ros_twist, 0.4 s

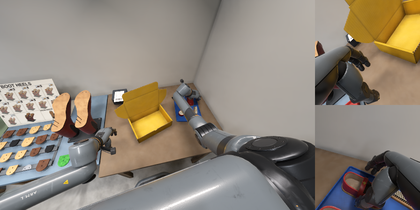R 620 -478 55, 35 -14 -93, -27 -96 4, 70, tips 17 4 124, 27 90 125, 6 90 124, -16 90 121. L 391 155 138, 0 1 -100, -98 21 0, 62, tips 17 -8 123, 27 -86 124, 6 -86 125, -16 -87 121. Base. Head -17 52. Camera 122 -22 713, 59 -18 -78, -30 -95 0

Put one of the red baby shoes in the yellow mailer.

right_twist: {linear: {x: 0.001, y: 0.001, z: -0.053}, angular: {x: 0.00, y: 0.00, z: 0.00}}
right_gripper: {position: 0.070}
right_thumb: {thumb_x: 0.000, thumb_y: 0.000, thumb_z: 0.000}
right_index: {index_x: 0.000, index_y: 0.000, index_z: 0.000}
right_middle: {middle_x: 0.000, middle_y: 0.000, middle_z: 0.000}
right_ring: {ring_x: 0.000, ring_y: 0.000, ring_z: 0.000}
left_twist: {linear: {x: 0.000, y: 0.000, z: 0.000}, angular: {x: 0.00, y: 0.00, z: 0.00}}
left_gripper: {position: 0.062}
left_thumb: {thumb_x: 0.000, thumb_y: 0.000, thumb_z: 0.000}
left_index: {index_x: 0.000, index_y: 0.000, index_z: 0.000}
left_middle: {middle_x: 0.000, middle_y: 0.000, middle_z: 0.000}
left_ring: {ring_x: 0.000, ring_y: 0.000, ring_z: 0.000}
cmd_vel: {linear: {x: 0.000, y: 0.000}, angular: {z: 0.000}}
head: {pan: 0.00, tilt: 0.00}
